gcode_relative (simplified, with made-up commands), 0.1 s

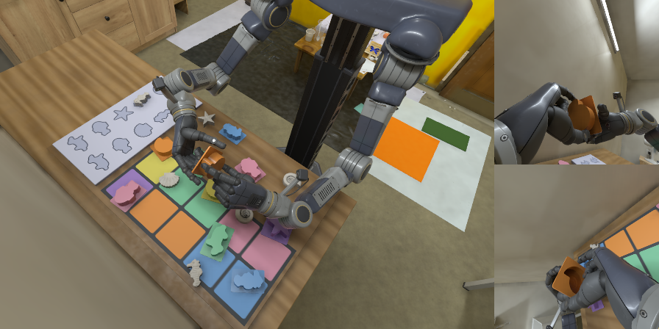R 586 -10 251, -1 100 0, 86 1 -51, 61, tips 15 -5 125, 15 98 125, 7 44 74, -10 40 66, -21 39 60. L 583 9 251, 0 -100 0, -67 0 -74, 43, tips 15 -7 124, 15 -86 125, 6 -45 63, -10 -43 56, -22 -42 51. Base. Camera 812 249 783, -45 -30 -84, -63 78 6

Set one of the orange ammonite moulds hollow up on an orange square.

T1 G91 G1 X0.3 Y1.0 Z-0.2 A0.0 B0.0 C0.0 S44.6
T1 M100 (thumb) 0.0 4.0 0.1
T1 M100 (index) 0.0 -4.6 0.1
T2 G91 G1 X0.0 Y0.0 Z0.0 A0.0 B0.0 C0.0 S27.8
